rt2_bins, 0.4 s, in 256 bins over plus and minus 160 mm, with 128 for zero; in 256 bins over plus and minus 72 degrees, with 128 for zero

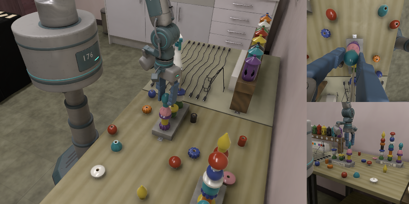R 535 -37 183, 0 -1 -100, -96 27 0, 35. Base. Camera 829 -688 731, -36 69 -62, 89 46 0

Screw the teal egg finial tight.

0 137 136 128 128 128 45 255 128 128 128
